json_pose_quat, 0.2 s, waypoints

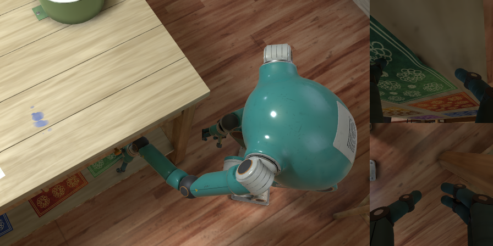R 292 -44 319, 23 -1 -97, 95 21 22, 30, tips 0 -24 145, 12 23 147, -12 23 147. L 688 146 244, 43 14 -89, -22 97 5, 114, tips 0 46 144, 12 -77 145, -12 -94 136. Camera 390 662 2124, 2 -38 -92, -97 -22 7
{"right": {"position": [0.292, -0.044, 0.319], "rotation": [0.095, 0.624, 0.773, 0.068], "gripper": 0.030, "thumb": [0.000, -0.024, 0.145], "index": [0.012, 0.023, 0.147], "middle": [-0.012, 0.023, 0.147]}, "left": {"position": [0.688, 0.146, 0.244], "rotation": [0.230, -0.101, 0.967, 0.050], "gripper": 0.114, "thumb": [0.000, 0.046, 0.144], "index": [0.012, -0.077, 0.145], "middle": [-0.012, -0.094, 0.136]}}

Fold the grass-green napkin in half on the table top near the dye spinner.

{"right": {"index": [0.012, 0.023, 0.146], "middle": [-0.012, 0.023, 0.146]}, "left": {"position": [0.687, 0.147, 0.242], "rotation": [0.229, -0.100, 0.967, 0.054], "gripper": 0.111, "index": [0.012, -0.068, 0.150]}}
